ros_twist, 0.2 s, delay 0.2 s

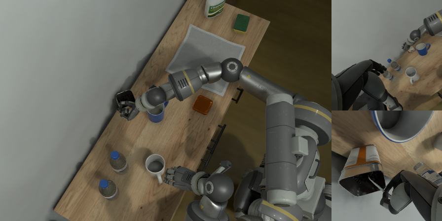R 896 49 121, 96 19 -20, -27 52 -81, 0, tips 15 32 90, 16 42 91, 6 38 53, -9 36 47, -18 35 43. L 502 241 390, 0 0 -100, -100 0 0, 81, tips 13 10 103, 18 -89 104, 3 -90 105, -11 -90 102, -24 -88 86. Camera 453 461 1470, 18 -34 -92, -88 -47 0

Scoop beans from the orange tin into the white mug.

right_twist: {linear: {x: -0.002, y: 0.012, z: 0.002}, angular: {x: -0.45, y: -0.04, z: -0.04}}
right_gripper: {position: 0.000}
right_thumb: {thumb_x: 0.000, thumb_y: 0.000, thumb_z: 0.000}
right_index: {index_x: 0.000, index_y: 0.000, index_z: 0.000}
right_middle: {middle_x: 0.000, middle_y: 0.000, middle_z: 0.000}
right_ring: {ring_x: 0.000, ring_y: 0.000, ring_z: 0.000}
right_little: {little_x: 0.000, little_y: 0.000, little_z: 0.000}
left_twist: {linear: {x: 0.000, y: 0.000, z: 0.000}, angular: {x: 0.00, y: 0.00, z: 0.00}}
left_gripper: {position: 0.081}
left_thumb: {thumb_x: 0.000, thumb_y: 0.000, thumb_z: 0.000}
left_index: {index_x: 0.000, index_y: 0.000, index_z: 0.000}
left_middle: {middle_x: 0.000, middle_y: 0.000, middle_z: 0.000}
left_ring: {ring_x: 0.000, ring_y: 0.000, ring_z: 0.000}
left_little: {little_x: 0.000, little_y: 0.000, little_z: 0.000}
